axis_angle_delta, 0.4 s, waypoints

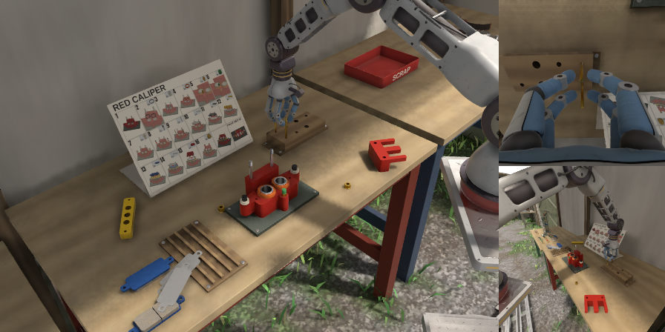R 716 -441 933, 0 0 -100, 66 75 0, 17, tips 18 -17 147, 18 16 146, -18 16 146, -18 -16 147. Base. Camera 626 873 1752, 12 -78 -61, -99 -12 -5

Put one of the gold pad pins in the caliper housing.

position: 0.0 0.0 0.0; gripper: 0.6; thumb: 0.0 0.7 0.0; index: 0.0 -0.4 0.0; middle: 0.0 -0.6 0.0; ring: 0.0 0.7 0.0
base: 0.0 0.0 0.0
